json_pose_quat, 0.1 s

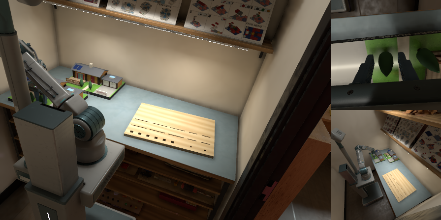R 337 494 52, 0 2 -100, -1 100 2, 42. Base. Camera -570 -437 854, 82 17 -55, 29 -94 15
{"arm": {"position": [0.337, 0.494, 0.052], "rotation": [0.000, 0.006, -1.000, -0.009], "gripper": 0.042}, "base": [0.000, 0.000, 0.000]}

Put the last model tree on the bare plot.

{"arm": {"position": [0.337, 0.494, 0.080]}}
